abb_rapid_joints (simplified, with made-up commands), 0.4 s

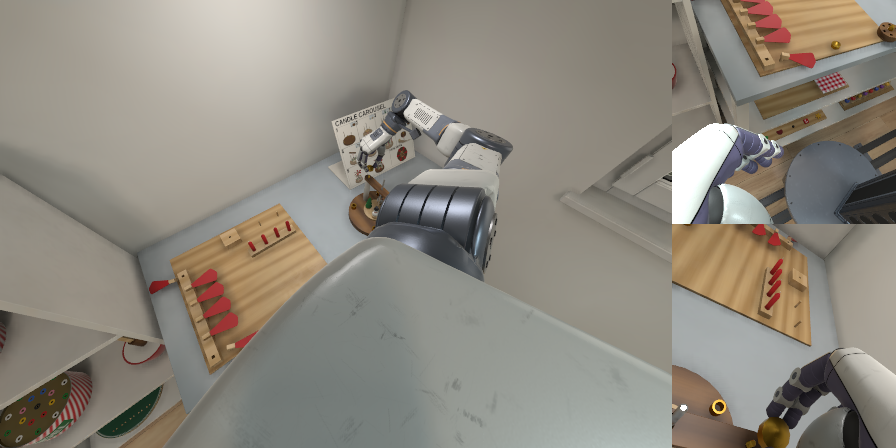R joints -24 70 27 57 111 -84 -96, 326 -678 968, 1 0 -100, 63 77 0, 21, tips 15 26 124, 24 62 125, 6 63 125, -10 43 56, -22 41 51. L joints -57 39 48 133 94 -92 -11, 152 332 1006, -57 -37 -74, -79 49 37, 96, tips 15 12 123, 21 -106 124, 4 -106 125, -13 -107 122, -28 -104 102. Torso joints 821. Base. Head -58 55. Camera 89 -62 1522, 30 -49 -82, -85 -53 0
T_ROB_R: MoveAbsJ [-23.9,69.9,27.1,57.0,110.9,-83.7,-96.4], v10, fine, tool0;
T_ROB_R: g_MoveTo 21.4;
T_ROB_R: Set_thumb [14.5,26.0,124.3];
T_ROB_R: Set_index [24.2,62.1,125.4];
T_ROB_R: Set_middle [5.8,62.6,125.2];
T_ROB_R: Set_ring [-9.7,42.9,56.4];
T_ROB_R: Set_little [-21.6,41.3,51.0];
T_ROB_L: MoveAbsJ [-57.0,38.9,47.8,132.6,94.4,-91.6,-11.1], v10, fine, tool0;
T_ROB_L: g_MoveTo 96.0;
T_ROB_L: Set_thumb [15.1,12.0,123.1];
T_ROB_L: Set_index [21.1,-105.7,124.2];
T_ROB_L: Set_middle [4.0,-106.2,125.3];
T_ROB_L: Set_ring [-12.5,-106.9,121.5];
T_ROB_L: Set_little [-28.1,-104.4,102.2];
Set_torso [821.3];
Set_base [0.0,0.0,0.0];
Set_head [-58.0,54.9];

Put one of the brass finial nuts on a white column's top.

T_ROB_R: MoveAbsJ [-22.1,69.8,24.6,56.0,110.4,-83.2,-97.0], v30, fine, tool0;
T_ROB_R: g_MoveTo 6.5;
T_ROB_R: Set_thumb [15.5,34.5,122.4];
T_ROB_R: Set_index [22.6,55.8,123.6];
T_ROB_R: Set_middle [6.8,59.7,124.2];
T_ROB_R: Set_ring [-10.7,42.9,55.4];
T_ROB_R: Set_little [-21.5,42.3,51.0];
T_ROB_L: MoveAbsJ [-57.0,38.9,47.8,132.6,94.4,-91.6,-11.0], v10, fine, tool0;
Set_base [-0.1,-0.2,0.0];
Set_head [-57.9,54.9];
